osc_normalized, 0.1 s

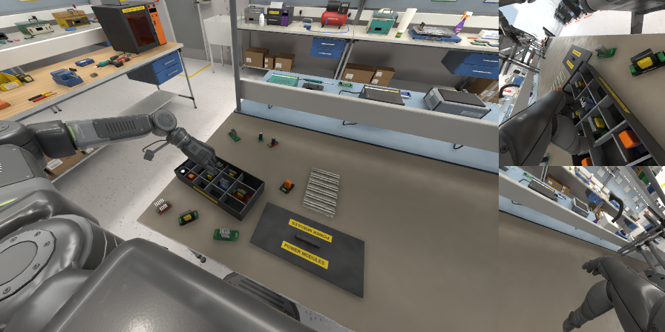R 380 -422 1174, 0 0 -100, 88 -48 0, 96, tips 15 -12 123, 21 106 124, 4 106 125, -13 107 122, -28 104 102. L 377 338 926, 27 -7 -96, 18 98 -2, 31, tips 16 -14 125, 15 -77 126, 7 -44 64, -10 -43 57, -22 -41 51. Base. Head 23 49. Camera 69 31 1422, 59 26 -76, 40 -92 -1

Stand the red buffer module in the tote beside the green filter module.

[0.000, 0.000, 0.000, 0.000, 0.000, 0.000, -1.00, 0.000, 0.000, 0.000, 0.000, 0.000, 0.000, 0.000, 0.000, 0.000, 0.000, 0.000, 0.000, 0.000, 0.000, 0.000, 0.003, -0.003, 0.035, 0.000, 0.000, 0.000, 0.45, -0.007, -0.004, 0.001, 0.000, 0.000, 0.000, 0.000, 0.000, 0.000, 0.000, 0.008, 0.009, -0.001, 0.000, 0.014, 0.000, 0.000, 0.000, 0.000, 0.000]
